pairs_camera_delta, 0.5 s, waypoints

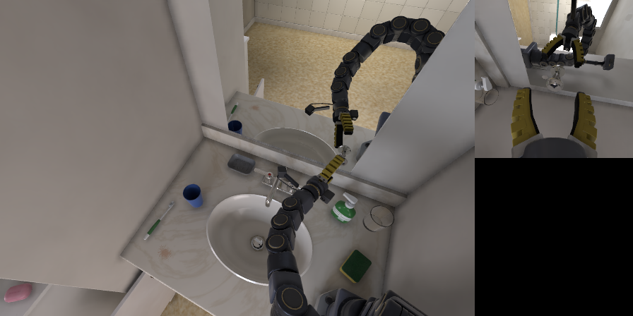R 256 32 620, 72 -52 45, 4 -63 -78, 62. Camera 616, -7 -54 -84

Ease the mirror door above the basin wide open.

position x=+27 y=-22 z=+16 grip=-1
